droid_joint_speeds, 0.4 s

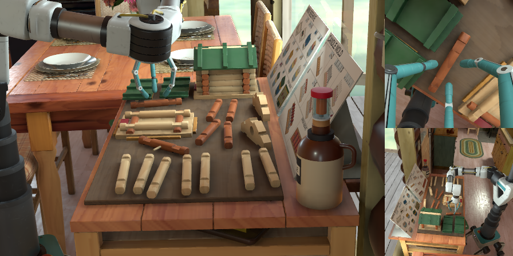R joints 80 40 -75 107 -98 99 -9, 468 -95 57, 0 0 -100, -27 -96 0, 49, tips 0 -31 199, 27 15 199, -27 15 199. Torso joints 312. Base. Camera -116 -1828 620, 35 87 -35, 92 -39 -4

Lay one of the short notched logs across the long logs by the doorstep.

[-0.08, 0.00, -0.04, -0.01, -0.08, -0.07, -0.01, 0.78, 0.000, -0.001, 0.002, 0.002, 0.003, 0.003, -0.002, 0.004, 0.003, 0.000, 0.000, 0.000, 0.000]
